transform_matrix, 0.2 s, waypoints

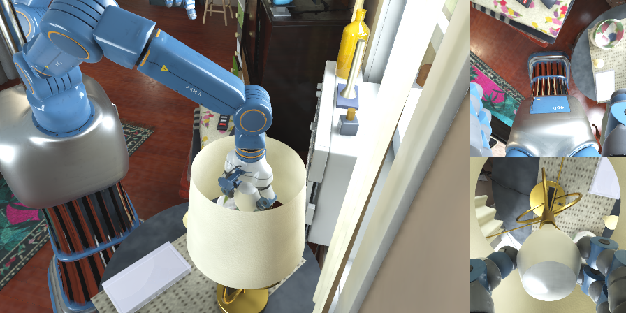R 321 -603 446, 0 0 -100, -33 94 0, 50, tips 0 -37 116, 15 35 117, -16 36 117. L 447 -6 668, 0 0 -100, 0 -100 0, 115, tips 0 72 116, 15 -71 117, -15 -71 117. Camera 21 -1048 1001, 39 66 -64, 86 -50 1
right matrix: -0.944 -0.330 0.000 0.321 -0.330 0.944 0.004 -0.603 -0.001 0.004 -1.000 0.446; gripper: 0.050; thumb: 0.000 -0.037 0.116; index: 0.015 0.035 0.117; middle: -0.016 0.036 0.117
left matrix: 1.000 0.000 0.000 0.447 0.000 -1.000 0.000 -0.006 0.000 0.000 -1.000 0.668; gripper: 0.115; thumb: 0.000 0.072 0.116; index: 0.015 -0.071 0.117; middle: -0.015 -0.071 0.117

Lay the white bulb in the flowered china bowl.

right matrix: -0.950 -0.314 0.000 0.321 -0.314 0.949 0.003 -0.602 -0.001 0.003 -1.000 0.473; gripper: 0.035; thumb: 0.000 -0.029 0.113; index: 0.015 0.027 0.115; middle: -0.015 0.028 0.115
left matrix: 1.000 0.000 0.000 0.448 0.000 -1.000 0.000 -0.006 0.000 0.000 -1.000 0.668
